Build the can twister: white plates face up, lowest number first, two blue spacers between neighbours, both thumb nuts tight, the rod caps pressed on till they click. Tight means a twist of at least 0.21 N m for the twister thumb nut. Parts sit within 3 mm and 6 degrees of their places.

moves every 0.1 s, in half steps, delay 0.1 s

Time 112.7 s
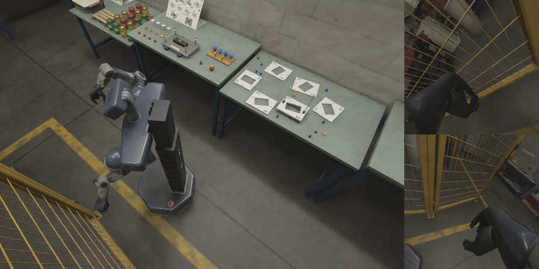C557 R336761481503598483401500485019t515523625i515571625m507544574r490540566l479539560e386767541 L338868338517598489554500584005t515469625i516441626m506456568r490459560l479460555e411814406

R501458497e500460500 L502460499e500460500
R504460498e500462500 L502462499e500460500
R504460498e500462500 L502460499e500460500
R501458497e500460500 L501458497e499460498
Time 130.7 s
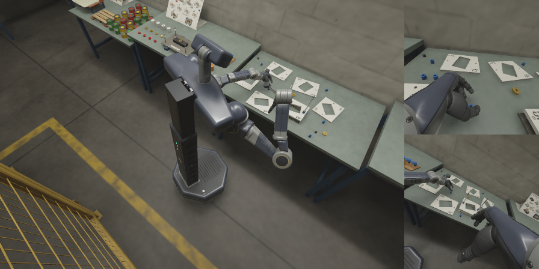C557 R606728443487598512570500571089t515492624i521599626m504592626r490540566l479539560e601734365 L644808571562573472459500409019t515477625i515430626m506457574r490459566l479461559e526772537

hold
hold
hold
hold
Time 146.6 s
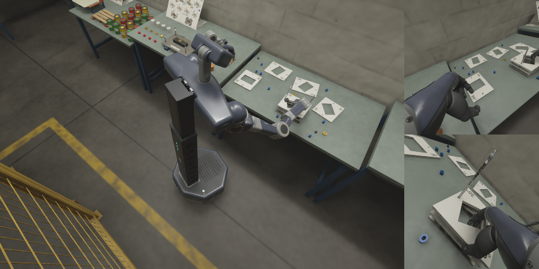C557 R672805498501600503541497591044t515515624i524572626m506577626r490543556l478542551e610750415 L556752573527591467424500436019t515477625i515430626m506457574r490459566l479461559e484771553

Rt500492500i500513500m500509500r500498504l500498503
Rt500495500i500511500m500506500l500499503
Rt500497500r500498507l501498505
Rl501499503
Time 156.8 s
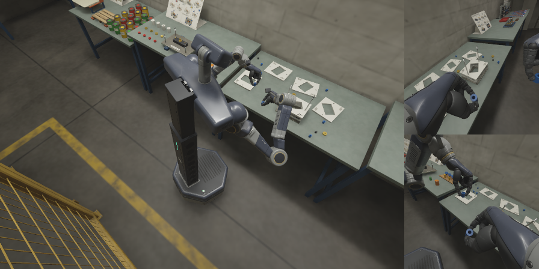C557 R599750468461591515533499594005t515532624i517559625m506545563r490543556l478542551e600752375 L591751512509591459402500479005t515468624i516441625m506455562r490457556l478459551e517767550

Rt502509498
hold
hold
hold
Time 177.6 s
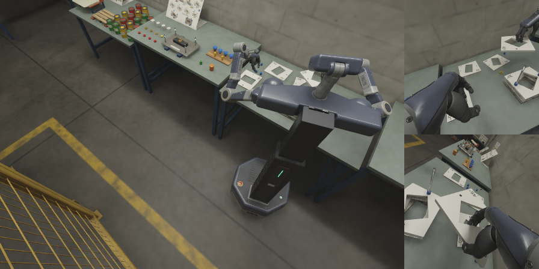C557 R722763531500600501439499579044t515516624i524572626m506579625r490542556l478541551e761739442 L600752551533591474437500422019t515477624i515429625m507457574r490460566l479461559e549760492

R394460485501520502500e494474529
R398462485502518504500
R405464484502518504500
R419468487503516503500
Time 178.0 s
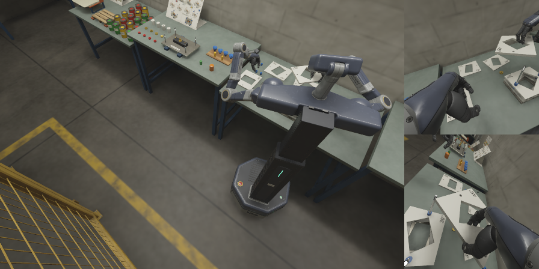C557 R701756528500600501449499586044t515516624i524572626m506579625r490542556l478541551e759734449 L600752551533591474437500422019t515477624i515429625m507457574r490460566l479461559e549760492

R438474489503512501500
R463482491501508502500
R486490493
R498496496
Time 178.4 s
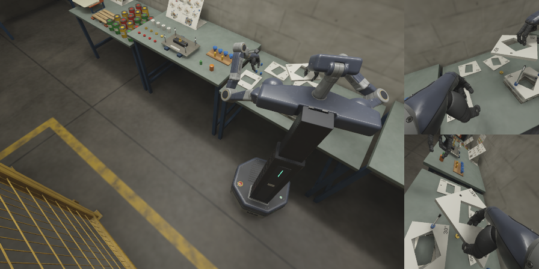C557 R687750526499600502458498591044t515516624i524572626m506579625r490542556l478541551e756729456 L600752551533591474437500422019t515477624i515429625m507457574r490460566l479461559e549760492

hold
Rt504531492r500501499
hold
hold
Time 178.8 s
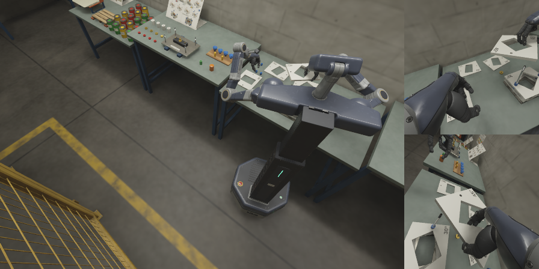C557 R687750527499600502458498591044t515516624i524572626m506579625r490542556l478541551e755729457 L600752551533591474437500422019t515477624i515429625m507457574r490460566l479461559e549760492

R503498497
hold
hold
hold
B499502497
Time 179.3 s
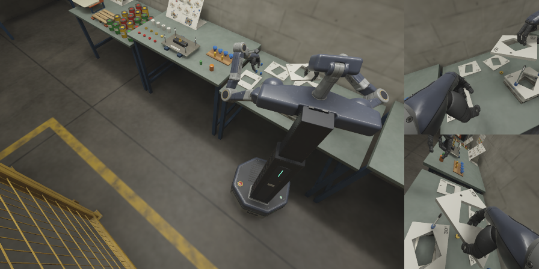C557 R687750526499600502458498591044t516516624i524572626m506579625r490543556l478541551e756730456 L600752551533591474437500422019t515477624i515429625m507457574r490460566l479461559e549760492

B497509488
B494518476
B491528464
L492500497500500500500 B488536453
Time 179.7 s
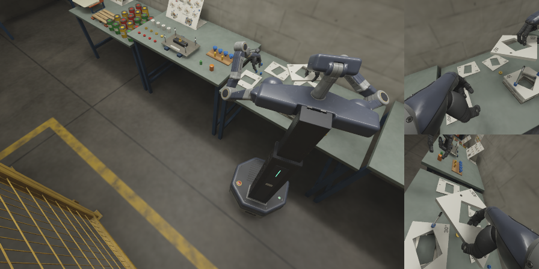C557 R688751525499600502460498592044t516516624i524572626m506579625r490543556l478541551e753730452 L602752552532591473435500424019t515477624i515429625m507457574r490460566l479461559e548760496

B486544444
B484550436
B483554430
B483556427
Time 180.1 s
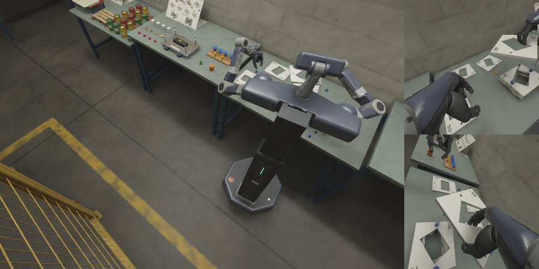C557 R685750516499600502477498597044t516516624i524572626m506579625r490543556l478541551e738729434 L606752558527591468423500437019t515477624i515429625m507457574r490460566l479461559e543760511

B483557426
L500500500 B483557426
B484555429
B485551434
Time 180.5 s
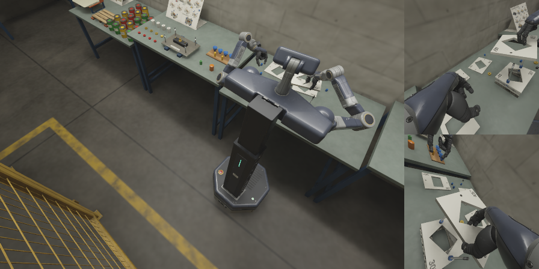C557 R682750507500600502497498600044t516516624i524572626m506579625r490543556l478541551e714730413 L612752564520591463412500453019t515477624i515429625m507457574r490460566l479461559e542760533

B486545441
Rt502531491 B488538450
B490530461
B493521473
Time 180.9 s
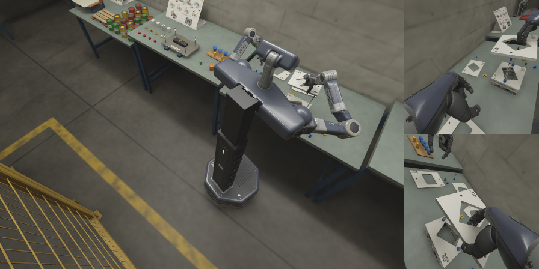C557 R676750499500600502518498598044t516516624i524572626m506579625r490543556l478541551e691730401 L619752569512591459404500473019t515477624i515429625m507457574r490460566l479461559e544760551

B496511485
hold
hold
hold
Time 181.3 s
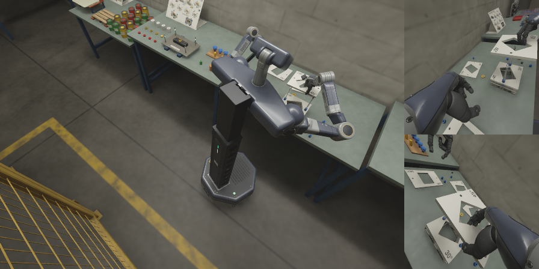C557 R674750496500600502524498597044t516516624i524572626m506579625r490543556l478541551e684730398 L622752570509591459402500478019t515477624i515429625m507457574r490460566l479461559e546760556

hold
hold
Rt501531492
hold
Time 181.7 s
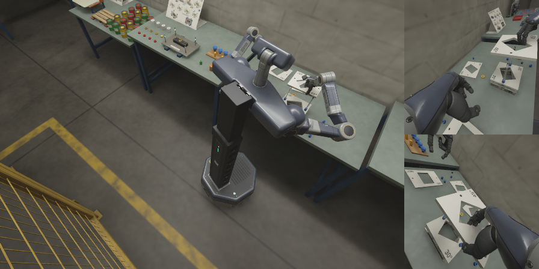C557 R674750496500600502523498597044t516516624i524572626m506579625r490543556l478541551e685730399 L622752569509591459402500478019t515477624i515429625m507457574r490460566l479461559e545760555

hold
R501516493
R501536493502502499500
R501540493
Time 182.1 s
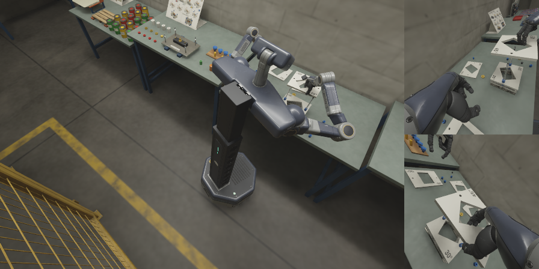C557 R674751496500600502523498597044t514516624i524572626m506579625r490543556l478541551e684731398 L622752569509591459402500478019t515477624i515429625m507457574r490460566l479461559e545760555

R498534496
R499520498
R499508498
R498500496
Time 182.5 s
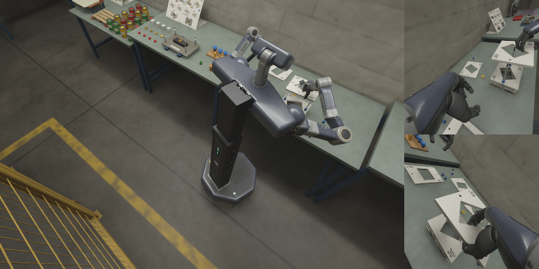C557 R675760496500600502524498597044t514516624i524572626m506579625r490543556l478541551e683736396 L622752569509591459402500478019t515477624i515429625m507457574r490460566l479461559e545760555

R498500496
R498500496
R499500498
Rt504531492m499484495
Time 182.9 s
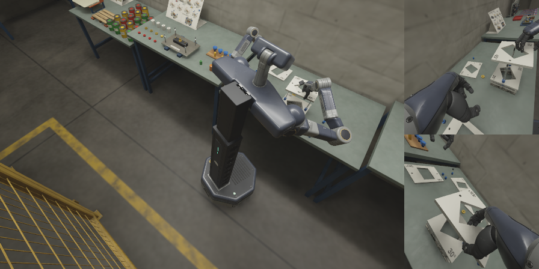C557 R675761495500600502524498597044t514516624i524572626m506579625r490543556l478541551e683736396 L622752569509591459402500478019t515477624i515429625m507457574r490460566l479461559e545760555

hold
hold
R497500499503506501500
R496504500505510502500
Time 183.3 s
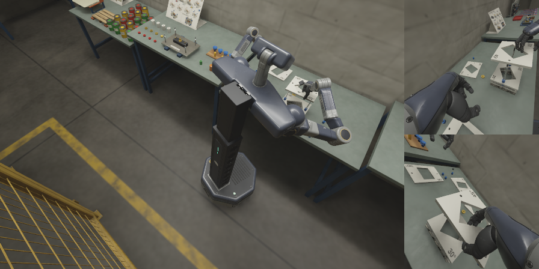C557 R675761496500600502524498597044t515516624i524572626m506579625r490543556l478541551e683736396 L622752569509591459402500478019t515477624i515429625m507457574r490460566l479461559e545760555

R495506498505506502500
R497506497
R499506498e500498496
R499508498
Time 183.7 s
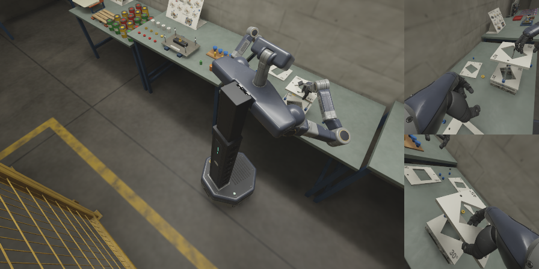C557 R674763496499600504529496596044t515516624i524572626m506579625r490543556l478541551e682738396 L622752569509591459402500478019t515477624i515429625m507457574r490460566l479461559e545760555

R498508496
R498510496
hold
hold
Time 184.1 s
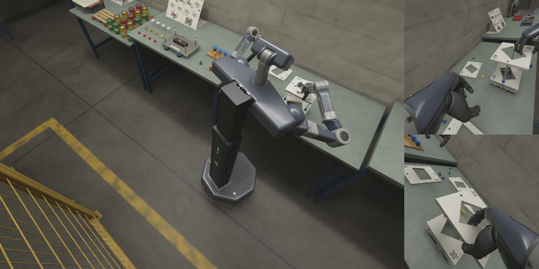C557 R674764496499600505529496596044t515516624i524571626m506578625r490543556l478541551e682739395 L622752569509591459402500478019t515477624i515429625m507457574r490460566l479461559e545760555

hold
hold
hold
R497506499
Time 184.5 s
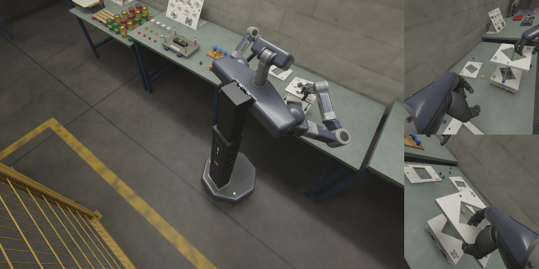C557 R674765496499600504529496596043t515516624i524571626m506579625r490543556l478541551e682739395 L622752569509591459402500478019t515477624i515429625m507457574r490460566l479461559e545760555

R497514499
R499516498503498501500
R499514498
R499512498
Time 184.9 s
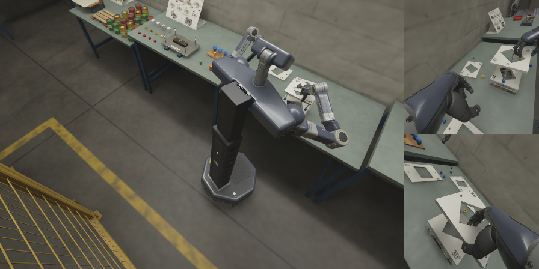C557 R674768496499600505528496596043t515516624i524571626m506578625r490543556l478541551e682741394 L622752569509591459402500478019t515477624i515429625m507457574r490460566l479461559e545760555

R499508498t502531492i499484495
hold
R500498500
R497498499
R494498496
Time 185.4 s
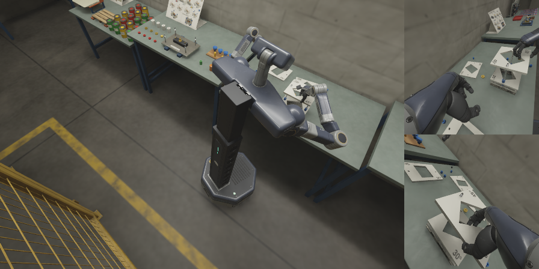C557 R674771496498600505528496596043t515516624i525570625m506578625r490543556l478541551e681743394 L622752569509591459402500478019t515477624i515429625m507457574r490460566l479461559e545760555

R495498494
R499498494
R503500497
R505500497
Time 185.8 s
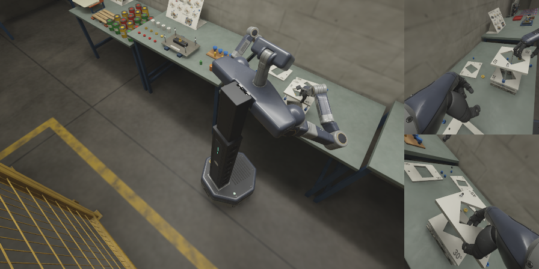C557 R674771496498600505528496596043t515516624i525570625m506578625r490543556l478541551e681743394 L622752569509591459402500478019t515477624i515429625m507457574r490460566l479461559e545760555

R502498499
R497498499
R497500499
R497502497
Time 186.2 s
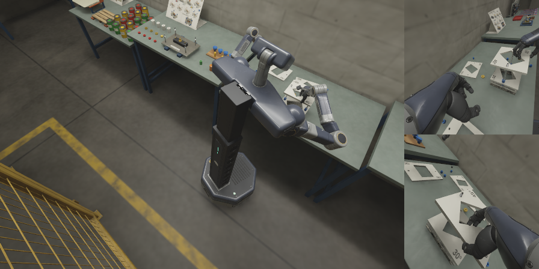C557 R675771496498600505528496596043t515516624i525570625m506578625r490543556l478541551e681743394 L622752569509591459402500478019t515477624i515429625m507457574r490460566l479461559e545760555

hold
hold
R499496498
hold
hold
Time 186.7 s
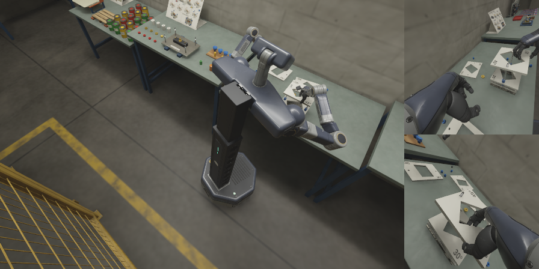C557 R674772496498600505528496596043t515516624i525570625m506578625r490543556l478541551e681744394 L622752569509591459402500478019t515477624i515429625m507457574r490460566l479461559e545760555

hold
R498518496
R498540496
R499562498e487530491
R497572499e482534490
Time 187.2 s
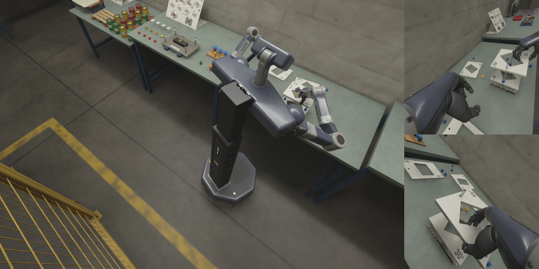C557 R674776496498600505528496596043t515516624i525570625m506578625r490543556l478541551e679747393 L622752569509591459402500478019t515477624i515429625m507457574r490460566l479461559e545760555

R497574497e480538490
R498568496
R498552496
R499532498
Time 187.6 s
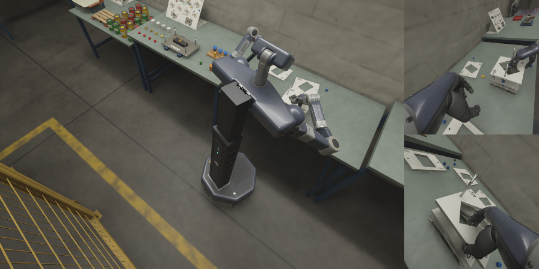C557 R674793496498600505528496596043t515516624i525570625m506578625r490543556l478541551e675754391 L622752569509591459402500478019t515477624i515429625m507457574r490460566l479461559e545760555

R499514498
Rt504531492i497485496m500484495
hold
hold
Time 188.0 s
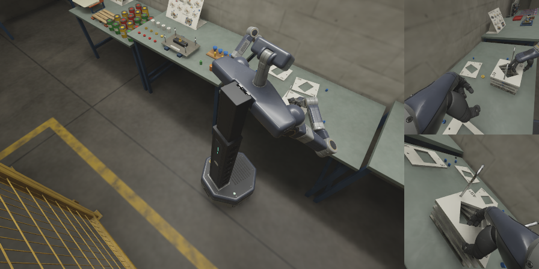C557 R674797496498600505528496596043t515516624i525570625m506578625r490543556l478541551e674757390 L622752569509591459402500478019t515477624i515429625m507457574r490460566l479461559e545760555

R499500498500500500500t502516497i499492498m500492498
Rt499500500i501500500m499500500
R498498496t500499500i500501500m500502500
Rt500498500i500503500m500503500
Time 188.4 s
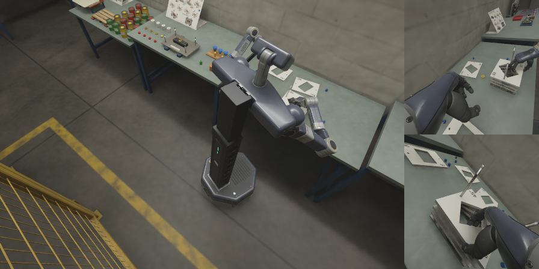C557 R674798496498600505528496596044t515515624i525571625m506578625r490543556l478541551e674757391 L622752569509591459402500478019t515477624i515429625m507457574r490460566l479461559e545760555

Rt500497500i500504500m500504500
Rt500493500i500511500m500507500r500499502l500499502
Rt500492500i499513500m500508500r500497503l501497503
Rt500495500m500503500r500498506l501498505
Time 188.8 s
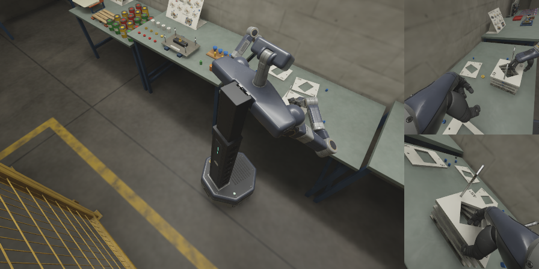C557 R674797496498600505528496596054t515511624i525577625m506584625r490542556l478541552e674757390 L622752569509591459402500478019t515477624i515429625m507457574r490460566l479461559e545760555

Ri499504500r500499504
Rl500500502
R499488498t500501500r500500502l500500502
R499470498r500500502
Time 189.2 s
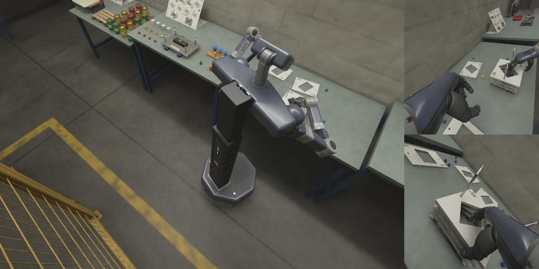C557 R674797496498600505528496596066t515506624i524587625m506587625r490540562l479539556e674757390 L622752569509591459402500478019t515477624i515429625m507457574r490460566l479461559e545760555

R495456489r500500502
R492448473r500500502l501500502e510476482
R487450453r500500502e503478463
R481456436r500500502l500500501e493486446
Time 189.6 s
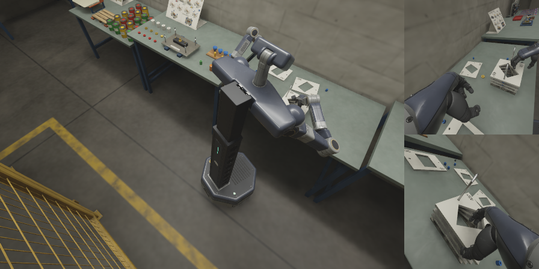C557 R673789494498600505528496596065t515507624i524587625m506587625r490540564l479539558e675753389 L622752569509591459402500478019t515477624i515429625m507457574r490460566l479461559e545760555

R481466434e487492447
R484476446e487492458
R489486467
R496494486
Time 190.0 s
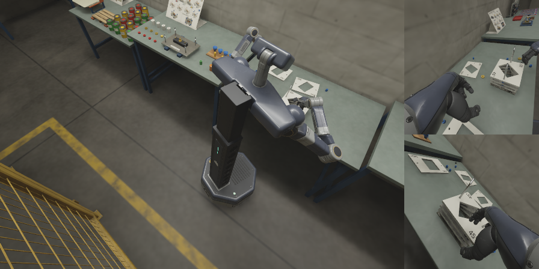C557 R670781481499600505528495596065t515507624i524587625m506587625r490540566l478539559e673751377 L622752569509591459402500478019t515477624i515429625m507457574r490460566l479461559e545760555

hold
hold
hold
Ri499501500m500499500
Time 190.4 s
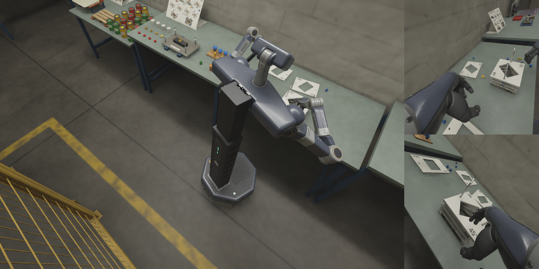C557 R669781479498600505528496596065t515507624i524587625m506587625r490540566l478539559e672751376 L622752569509591459402500478019t515477624i515429625m507457574r490460566l479461559e545760555

Rt500496501i498506501m499488498
Rt500489500i495513500m499467481
Rt500484499i493515498m500462463
Rt500486498i494512497m501473459
hold
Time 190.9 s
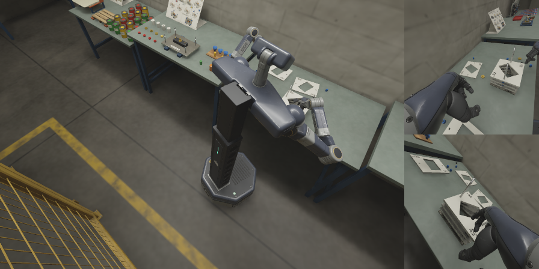C557 R669781479498600505528496596065t515496624i519600625m505553604r490540566l478539559e672751376 L622752569509591459402500478019t515477624i515429625m507457574r490460566l479461559e545760555

hold
Rm500499494
Rm500500495
hold
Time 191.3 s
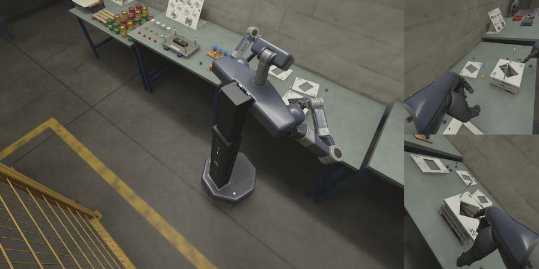C557 R669781479498600505528496596071t515488623i515606623m506543578r490540566l478539559e672751376 L622752569509591459402500478019t515477624i515429625m507457574r490460566l479461559e545760555

hold
hold
R514506483502506504500t500510501i499488502 L497512512500494500500
R531514468504510509500t500517501i499481502 L496528530500488500500
